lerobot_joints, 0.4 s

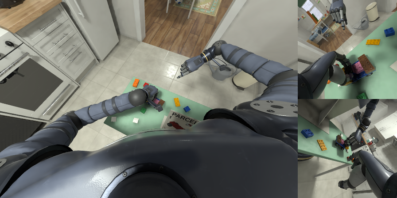R joints 40 66 -56 83 128 -76 -120, 449 -321 112, 18 33 -93, -40 89 23, 52, tips 15 1 124, 15 92 125, 6 44 74, -10 40 66, -21 39 60. L joints 35 17 -79 118 13 -77 43, 345 -87 76, 1 -1 -100, -71 70 -1, 25, tips 16 -28 124, 26 -67 125, 7 -68 125, -10 -43 56, -22 -42 51. Torso joints 708. Base. Head -13 67. Camera 107 -13 654, 38 -8 -92, -22 -98 0
{"right_j1.pos": 39.9, "right_j2.pos": 66.2, "right_j3.pos": -56.4, "right_j4.pos": 82.8, "right_j5.pos": 128.3, "right_j6.pos": -75.8, "right_j7.pos": -120.2, "right_grip.pos": 54, "right_thumb_x.pos": 15.2, "right_thumb_y.pos": 1.4, "right_thumb_z.pos": 124.2, "right_index_x.pos": 15.0, "right_index_y.pos": 92.4, "right_index_z.pos": 125.2, "right_middle_x.pos": 6.1, "right_middle_y.pos": 43.7, "right_middle_z.pos": 74.5, "right_ring_x.pos": -9.9, "right_ring_y.pos": 39.9, "right_ring_z.pos": 66.2, "right_little_x.pos": -21.3, "right_little_y.pos": 39.3, "right_little_z.pos": 59.9, "left_j1.pos": 34.8, "left_j2.pos": 16.9, "left_j3.pos": -78.8, "left_j4.pos": 117.6, "left_j5.pos": 13.3, "left_j6.pos": -76.9, "left_j7.pos": 42.9, "left_grip.pos": 26, "left_thumb_x.pos": 15.6, "left_thumb_y.pos": -27.7, "left_thumb_z.pos": 124.3, "left_index_x.pos": 25.8, "left_index_y.pos": -67.3, "left_index_z.pos": 125.2, "left_middle_x.pos": 7.1, "left_middle_y.pos": -67.9, "left_middle_z.pos": 125.1, "left_ring_x.pos": -10.1, "left_ring_y.pos": -42.6, "left_ring_z.pos": 55.9, "left_little_x.pos": -21.9, "left_little_y.pos": -41.7, "left_little_z.pos": 51.0, "t1.pos": 707.8, "forward.pos": 0.0, "left.pos": 0.0, "turn_left.pos": 0.0, "pan.pos": -12.5, "tilt.pos": 67.3}

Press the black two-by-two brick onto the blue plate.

{"right_j1.pos": 39.9, "right_j2.pos": 66.2, "right_j3.pos": -56.4, "right_j4.pos": 82.7, "right_j5.pos": 128.3, "right_j6.pos": -75.8, "right_j7.pos": -120.2, "right_grip.pos": 54, "right_thumb_x.pos": 15.2, "right_thumb_y.pos": 1.0, "right_thumb_z.pos": 124.3, "right_index_x.pos": 14.9, "right_index_y.pos": 91.9, "right_index_z.pos": 125.3, "right_middle_x.pos": 6.9, "right_middle_y.pos": 43.7, "right_middle_z.pos": 74.6, "right_ring_x.pos": -10.0, "right_ring_y.pos": 40.0, "right_ring_z.pos": 65.4, "right_little_x.pos": -21.1, "right_little_y.pos": 38.8, "right_little_z.pos": 59.7, "left_j1.pos": 34.0, "left_j2.pos": 17.0, "left_j3.pos": -79.3, "left_j4.pos": 116.3, "left_j5.pos": 12.3, "left_j6.pos": -75.4, "left_j7.pos": 42.9, "left_grip.pos": 11, "left_thumb_x.pos": 22.4, "left_thumb_y.pos": -70.9, "left_thumb_z.pos": 102.2, "left_index_x.pos": 21.1, "left_index_y.pos": -43.5, "left_index_z.pos": 116.2, "left_middle_x.pos": 5.3, "left_middle_y.pos": -45.5, "left_middle_z.pos": 115.1, "left_ring_x.pos": -10.6, "left_ring_y.pos": -42.1, "left_ring_z.pos": 56.1, "left_little_x.pos": -21.5, "left_little_y.pos": -41.7, "left_little_z.pos": 50.9, "t1.pos": 707.8, "forward.pos": 0.0, "left.pos": 0.0, "turn_left.pos": 0.0, "pan.pos": -12.5, "tilt.pos": 67.3}
